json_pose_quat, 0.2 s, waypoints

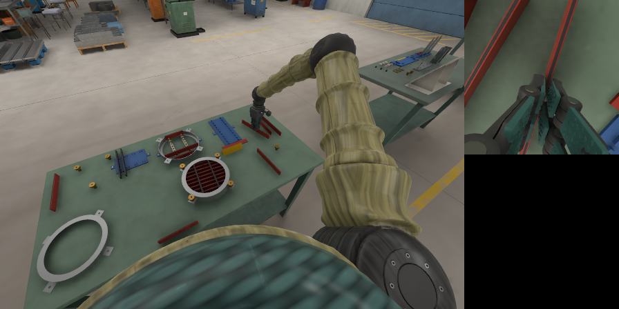R 857 -534 43, -1 0 -100, -36 93 0, 5. Base. Camera 122 -34 776, 60 -27 -76, -41 -91 0
{"arm": {"position": [0.857, -0.534, 0.043], "rotation": [0.002, 0.183, -0.983, -0.002], "gripper": 0.005}, "base": [0.000, 0.000, 0.000]}

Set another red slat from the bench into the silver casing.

{"arm": {"position": [0.863, -0.477, 0.092], "rotation": [0.000, 0.186, -0.983, 0.000], "gripper": 0.000}, "base": [0.000, 0.000, -0.001]}
